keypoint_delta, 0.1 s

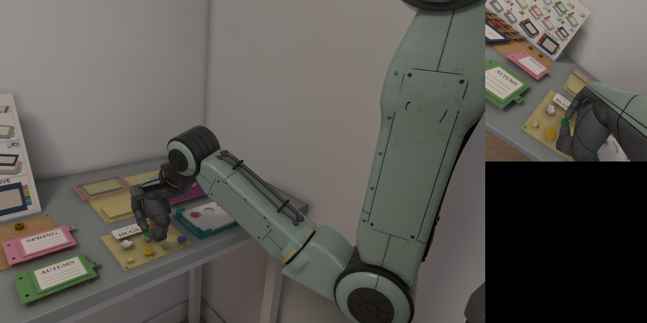R -165 427 620, -2 100 1, -65 -2 76, 5, tips 23 38 129, 24 71 131, 8 53 79, -14 51 70. Base. Camera 461, 3 37 93, 100 -8 0

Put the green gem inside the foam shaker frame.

R530500542497500504503500497t501508497i501494497m500500498r500501498 B500500500
